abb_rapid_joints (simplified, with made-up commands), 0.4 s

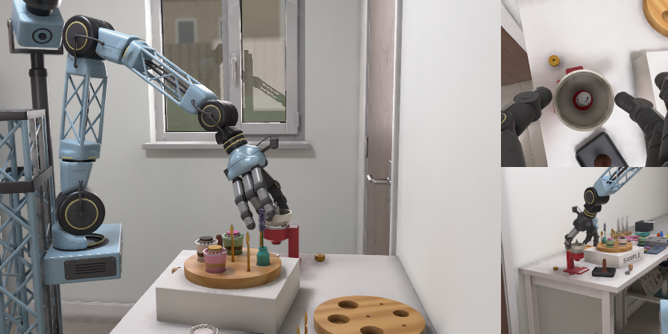R joints -11 3 -48 122 -1 23 91, 558 -375 142, 42 -37 -83, -61 -79 4, 81, tips 0 -54 177, 30 95 176, 0 50 178, -30 94 176. Torso joints 303. Camera 222 -1555 417, 23 96 -14, 97 -23 -1
MoveAbsJ [-10.9,2.9,-47.9,121.5,-0.9,22.5,91.0], v10, fine, tool0;
g_MoveTo 80.9;
Set_thumb [0.0,-54.2,177.0];
Set_index [30.3,94.7,176.3];
Set_middle [0.0,50.0,177.9];
Set_ring [-30.3,94.2,176.5];
Set_torso [303.0];

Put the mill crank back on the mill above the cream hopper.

MoveAbsJ [-13.0,-2.5,-46.9,116.7,-15.3,32.8,108.2], v200, fine, tool0;
g_MoveTo 89.9;
Set_thumb [0.0,-65.9,175.8];
Set_index [30.3,124.9,156.4];
Set_middle [0.0,44.5,177.9];
Set_ring [-30.3,124.9,156.5];
